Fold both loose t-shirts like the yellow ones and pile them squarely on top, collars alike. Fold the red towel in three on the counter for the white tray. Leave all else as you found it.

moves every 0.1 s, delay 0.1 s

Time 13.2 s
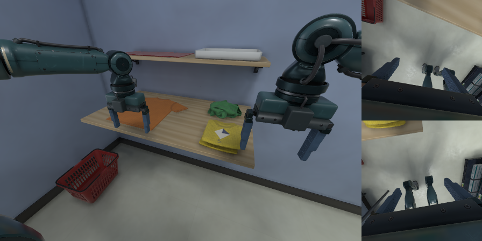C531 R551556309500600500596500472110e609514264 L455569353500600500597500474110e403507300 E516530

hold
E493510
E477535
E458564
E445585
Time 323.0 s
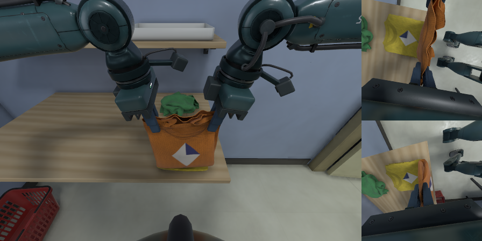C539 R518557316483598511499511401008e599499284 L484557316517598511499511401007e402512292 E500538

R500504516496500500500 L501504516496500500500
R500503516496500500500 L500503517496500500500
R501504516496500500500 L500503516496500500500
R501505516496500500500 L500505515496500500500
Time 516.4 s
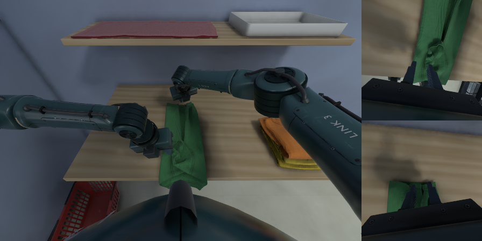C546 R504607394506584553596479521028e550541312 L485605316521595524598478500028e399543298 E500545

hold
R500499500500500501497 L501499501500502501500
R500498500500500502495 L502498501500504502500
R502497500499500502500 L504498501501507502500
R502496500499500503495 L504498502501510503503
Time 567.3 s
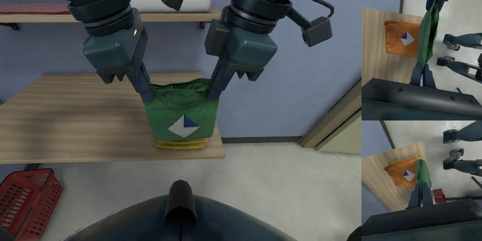C546 R516542310482597516501517401006e598503290 L483542309518597517501517401007e400505290 E500545

hold
R500502502 L500502502
R500504505 L500504504
R499506508499499500500 L500506507499499500500
R499507510 L500507510
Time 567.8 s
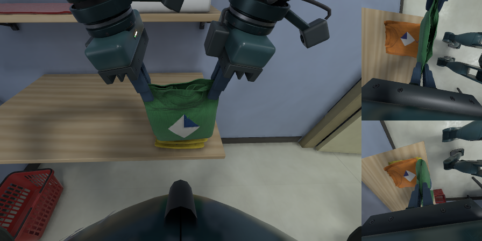C546 R516543311482597517501517401006e598503290 L483542310518597517501517401007e401505290 E500545

R499508512498500500500 L500509512498499500500
R499508514498500500500 L499509513497499500500
R500508516497499499500 L499508515497499500500
R500507516497499499500 L500507516497499500500
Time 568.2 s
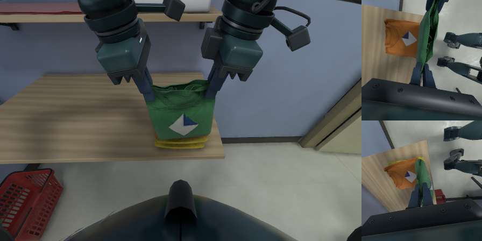C546 R515546316482597514502515401006e597506293 L483546315517597515502514401007e401508292 E500545

R500506516496500500500 L500506516496499500500
R500505516495500500500 L500505516496500500500
R500506516495500500500 L500505516495500500500
R500506516495500500500 L499505516495500500500
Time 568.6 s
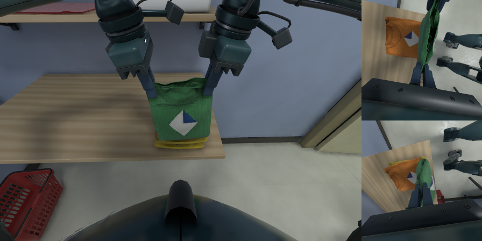C546 R515548323482598508503509400006e595508296 L483549322517598509503509400007e403511295 E500545

R500506516495501500500 L499505516495500500500
R499506516496501500500 L500506516496500500500e507503505
R499507515496500500500 L500507516496500500500e507503505
R500507515496500500500 L500507515496500500500e507505506
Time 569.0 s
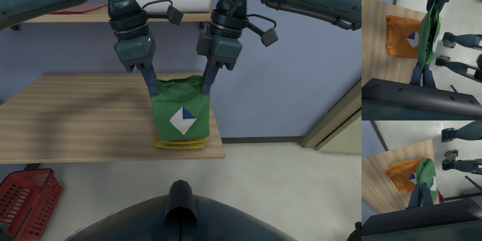C546 R515551330482598501502502400006e592511299 L482551329517598502503502400007e406513297 E500545

R500507515496500500500 L500508515496500500500e509505507
R500508515496500500500 L500508515496500500500
R500508513496500500500 L499507513496500500500
R500507511497500500500 L499507511497500500500
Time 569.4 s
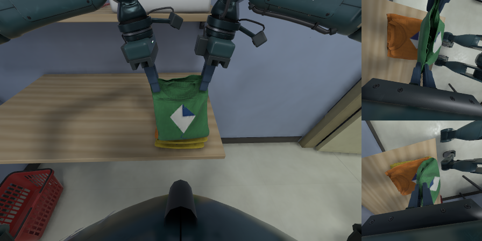C546 R515554336482598495503496400006e588514302 L482554335517598496503496400007e409515300 E500545

R500505508497500500500 L500505509498500500500
R500503506 L500503506498500500500
L500502503
R500501501 L500501501
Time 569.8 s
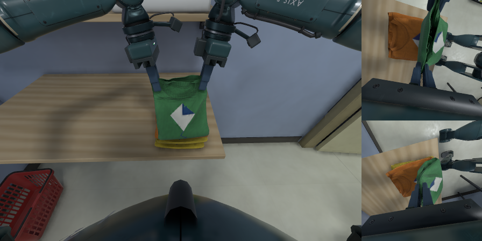C546 R515556340482598491503491400006e585515303 L482556339518598492503491400007e412517302 E500545

hold
hold
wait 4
R499500502499500500500 L499500502499500500500
R498500504498500499500 L499500505
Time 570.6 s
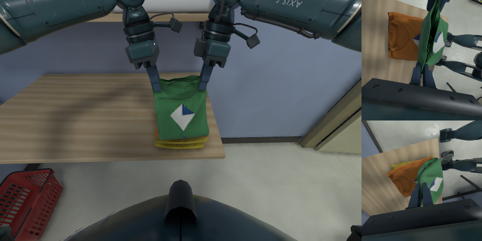C546 R515557340482598491503492400006e585516303 L482557339518598492503491400007e412517302 E500545

R498500506498500499500 L499500509498500500500
R498501508497500500500 L498500511497500500500
R498501510497500500500 L498501513497500500500
R497502510497500500500 L498502514498500500500
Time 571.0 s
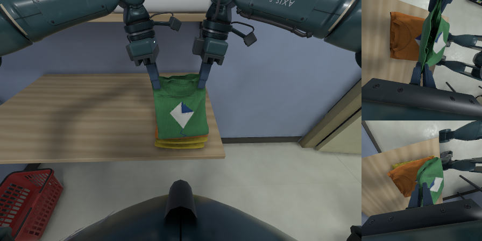C546 R514557343483598488502489401006e582516305 L481557343518598489503489401007e414518303 E500545

R498503510498500500500 L498502513498500500500
R499505510498500500500 L499504511498500500500
R500508510498500500500 L500507510498500500500
R499511510498500500500 L499511510498500500500
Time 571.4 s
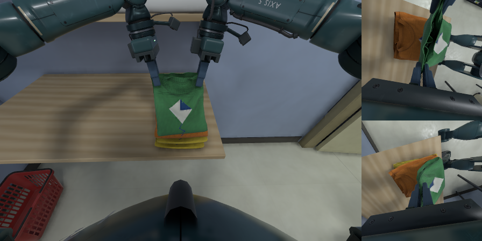C546 R513558347483597485503485401006e577517307 L481558348518597486503485401007e418519305 E500545

R500513510498500499500 L499514510
R500515509 L499515509499500500500
R500515508498500500500 L500515508498500500500e507504503
R500515508 L501515507498500500500
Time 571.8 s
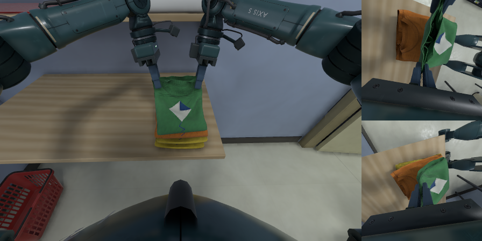C546 R513563351484597482503482402006e574520308 L480563352518597484503483402007e420522306 E500545

R500515507498500500500 L500514507498500500500
R500515506498500500500 L499514507498500500500
R500514506497500500500 L501514506497500500500
R501514505497500500500 L501514505497500500500
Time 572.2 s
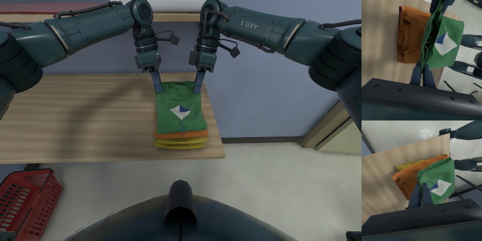C546 R513570355484596479503479402006e571524310 L480569355518596481503480402007e424525308 E500545

R501514505497500500500 L501515506498500500500
R501514505498500500500 L501514506498500500500
R501513505498500500500 L501512505498500500500
R502510506 L501510504498500500500
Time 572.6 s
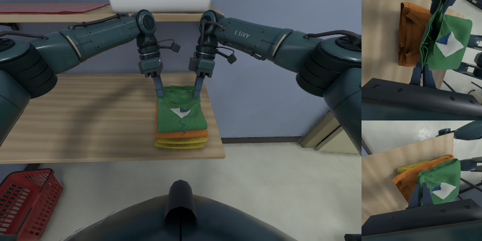C546 R513576357483595475503475403006e568528311 L481575358518596477503476403007e427528309 E500545

R501507505 L501508503
R501505503499500500500 L501505502
R500503501 L501503501
hold
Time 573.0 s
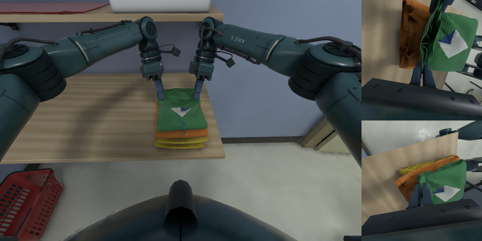C546 R514579359483595474503474403006e565530312 L481579359518595475503474403007e430531310 E500545

L500500500
hold
hold
L500500500499500500500
hold
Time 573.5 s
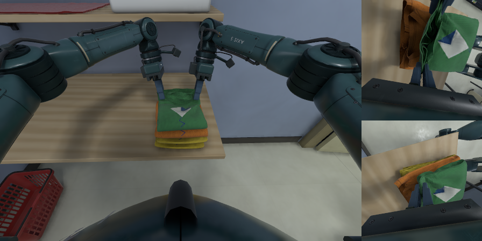C546 R513579359483595474503474404006e565530312 L481579359518595475503475403007e430531310 E500545

hold
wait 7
R501500501
R501500502500500500504 L500500501500500500503
R500500503
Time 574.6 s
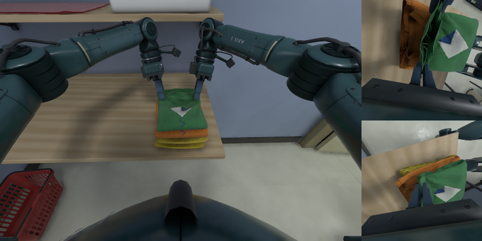C546 R514579359483595474503474404006e565530312 L481579359518595475503474403009e430531310 E500545

R500500503501500499510 L500500502501500500510
R500500504 L499500503
R500499506502500500513 L499499504501500500514
R500499507502500500500 L500500505501500500500
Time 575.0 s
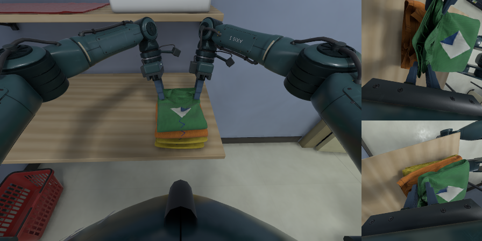C546 R514579361484595475502475403024e563530312 L481579360518595476503475403025e431531310 E500545

R500499507503500500517 L500500506502500500517
R500500508504500500500 L500500507504500500500
R500500509505500500517 L500499508505500500516
R500499509505500500500 L500499509505500500500
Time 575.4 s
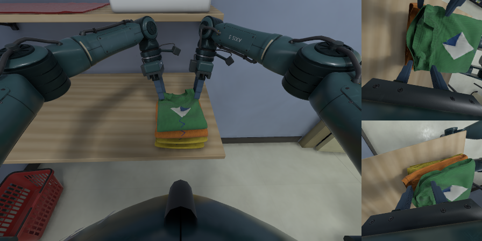C546 R514579364484597480502480402050e562530312 L481579363518596480503479402050e432531310 E500545

R500499508505500500511 L500499509505500500511
R500499507504500500500 L500499508504500500500
R500499506504500500506 L500499507504500500507
R500498506503500500500 L500497506504500500500
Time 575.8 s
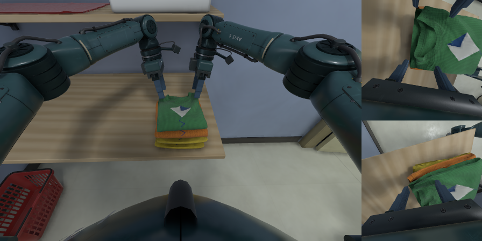C546 R514579368484598486502486401070e562529312 L481579367518597486503485401070e432530310 E500545

R500496505503500501500 L500496504503500500500
R499495503503500501500 L500495503503500500500
R500494501503500500500 L500494502503500500500e496492498
R500493499503500500500 L499493500504500500500
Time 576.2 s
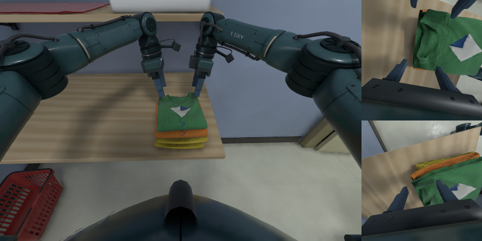C546 R513577369483598491503491400072e563528311 L481577368518598491502490400073e431529310 E500545

R500492497504500500503 L500492497503500500500
R500490496504500500500 L500491495503500500500
R500489494504500500500e513489496 L500489493504500500500
R500489491504500500500e514487496 L500489491504500500500
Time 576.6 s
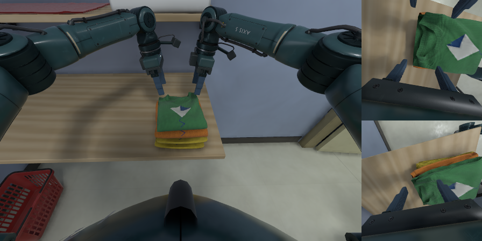C546 R514573368483599496503496400075e567526311 L481573367518598496503496400073e428526309 E500545

R500488490503500500500 L500488489503500500500
R501488490503500500500 L500488489503500500500
R500489490503500500500 L500489490503500500500
R500491491 L500491491502500500500
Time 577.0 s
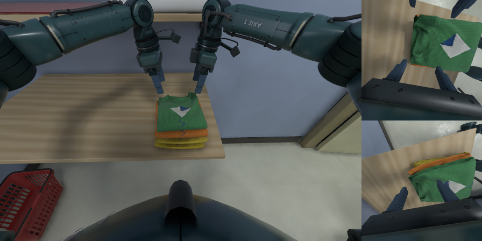C546 R514569364483599501503502400075e573521309 L481569363518598502503501400073e422523307 E500545

R500494493501500500500 L501494493501500500500
R500497496 L500497497
R500499499 L500499499
L500500500500500500500
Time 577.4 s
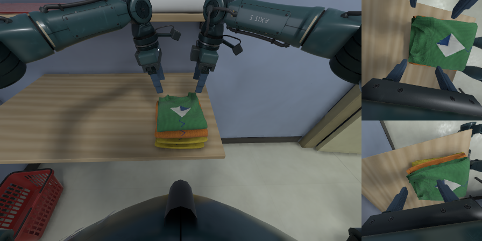C546 R514566361483599503502503400075e576519307 L481566360517598503503503400073e419521306 E500545

hold
hold
hold
R505499499501500500496 L495499499500500501500
R510497499501500499491 L490498498501500501493
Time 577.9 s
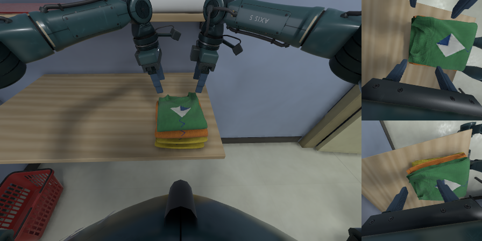C546 R514566361483599503503503400074e576519307 L481566360517598503503503400073e419521306 E500545

R517495499502500498500 L483496497502500502500
R522495498502500497493 L477495497502500503486
R528494497502500496500 L472493496502499504500
R531493497502500496492 L469493496502499505492e481492489
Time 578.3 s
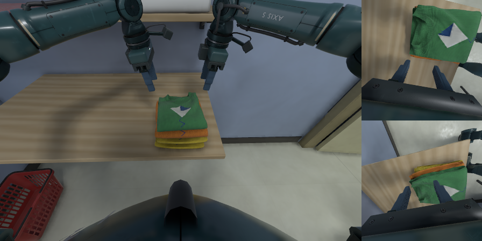C546 R522564360487599506503506400059e581518306 L473564359514599506503505400059e414520304 E500545

R532492497503501496500 L467493495503500505500e480491488
R532493497503501496493 L468493495503500505493
R532493497503500495500 L468492496503499505500
R532493497502500495495 L468493496502499505495
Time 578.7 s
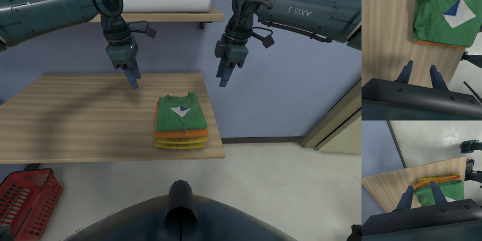C546 R536561359493599510502510401044e591516301 L459561357507599510503510401044e405517298 E500545

R529493497502500496500 L471494496502500504500
R525494497502500497497 L474494496502500504497
R519496498502501498500 L481495497
R513498499501501498500 L487497498501500502500
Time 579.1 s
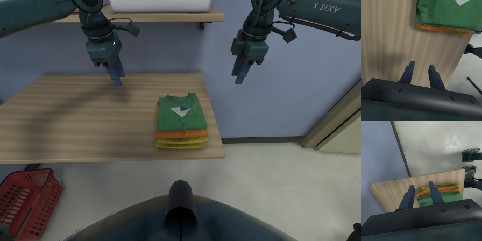C546 R547559358498599514503514401036e598515296 L447558355501599513503513401036e398517293 E500545

R507499500 L493499500
hold
hold
hold
hold
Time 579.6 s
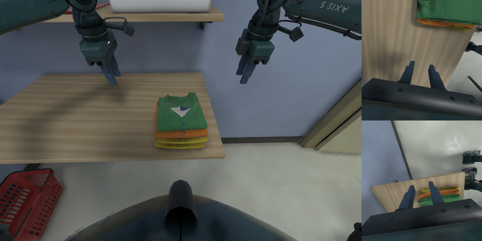C546 R550558358499599514502514401036e600514295 L445558355500599514503514401036e396517292 E500545

hold
R500497500e500495499 L500497500e500494499
R500492500e500490499 L500492500e500489499
R500486500e500485499 L500486500e500484499
R500481500e500482500 L500482500e500482500
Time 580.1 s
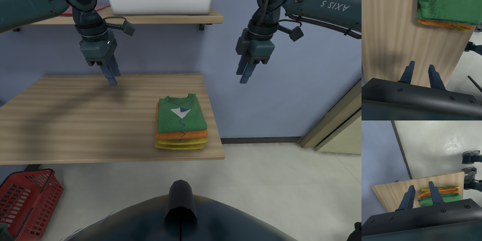C546 R550558358499599514502514401036e600515295 L445558355500599514503514401036e396517292 E500545

R500476500e500478500 L500477500e500479500
R500473500e499476500 L500473500e501476500
R500476500e500477500 L500475500e501477500
R500478500e500478500 L500477499e500478500
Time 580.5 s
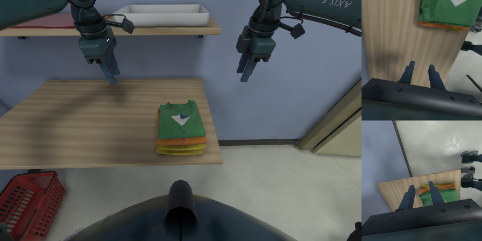C546 R550556358499599514502514401036e600514295 L445556355500599514503514401036e396516292 E500545

R500478500e500478500 L500478500e500478500
R500478500e500478500 L500478500e500478500
R500479500e500478500 L500479500e500478500
R500479500e500478500 L500479500e500478500
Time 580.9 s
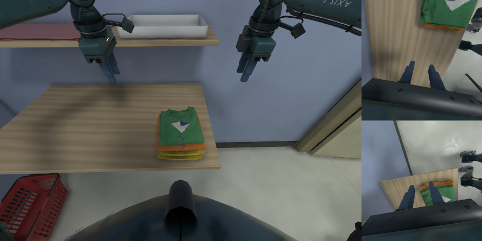C546 R550556358499599514502514401036e599514295 L445556355500599514503514401036e396517292 E500545

R500478500e500479500 L500478500e500479500
R500479500e501479500 L500479500e500479500
R500479500e501479500 L500479500e500478500
R500478500e500478500 L500478500e500478500
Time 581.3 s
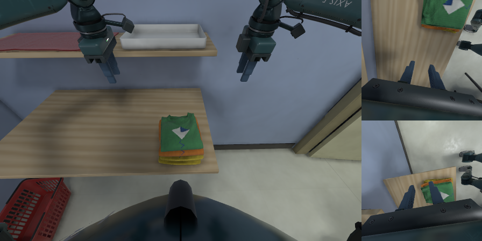C546 R550556358499599514502514401036e599514295 L445556355500599514503514401036e396517292 E500545

R500478500e500478499 L500478500e500478500
R500480500e500479499 L500480500e500480500
R500481500e501480500 L500480500e500480500
R500479500e501480500 L500479500e500479500
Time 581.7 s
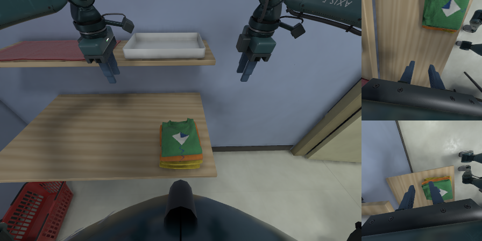C546 R550556358499599514502514401036e599514295 L445556355500599514503514401036e396516292 E500545

R500479500e501479500 L500480500e500479500
R500483500e501480500 L500484500e499480500
R500490500e501485500 L500489500e499485500
R500496500
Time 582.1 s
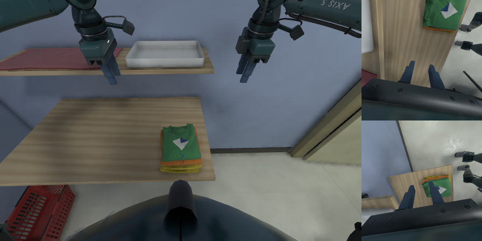C546 R550558358499599514502514401036e600515295 L445558355500599514503514401036e396517292 E500545

R500499500
hold
hold
hold
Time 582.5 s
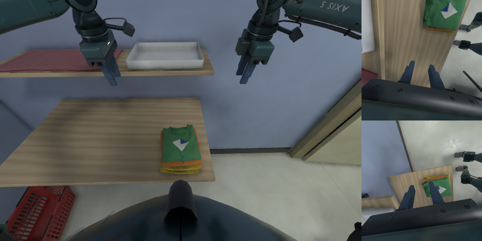C546 R550558358499599514502514401036e600514295 L445558355500599514503514401036e396516292 E500545

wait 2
B501503500
B501506500
B501509500
B501511500
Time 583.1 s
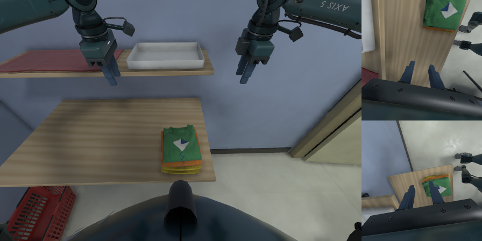C546 R550558358499599514502514401036e599514295 L445558355499599514503514401036e396516292 E500545

B502513500
B503515500
B503518500
B503521500
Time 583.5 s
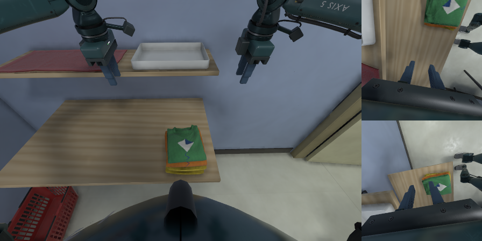C546 R550558358499599514502514401036e600514295 L445558355499599514503514401036e396516292 E500545

B503523500
B503525500
B504526500
B504528501
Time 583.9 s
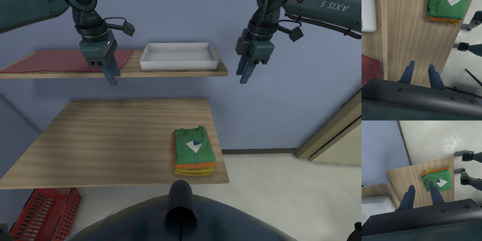C546 R550558358499599514502514401036e600514295 L445558355500599514503514401036e396516292 E500545

B504530501
B505532500
B505534500
B505535500
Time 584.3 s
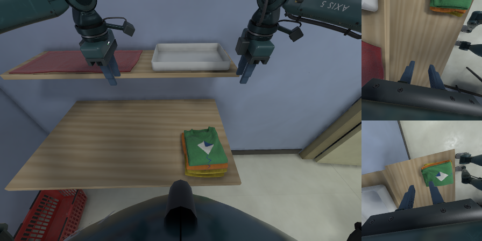C546 R550558358499599514502514401036e600514295 L445558355500599514503514401036e396516292 E500545

B505537500
B506538500
B506539500
B506539500
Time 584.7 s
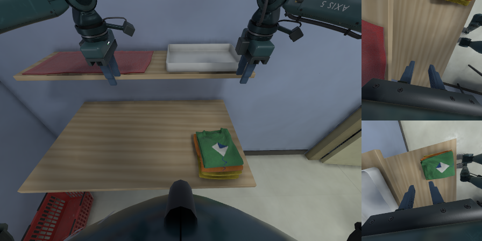C546 R550558358499599514502514401036e600514295 L445558355500599514503514401036e396516292 E500545

B506539500
B506540501
B505541501
B506541500
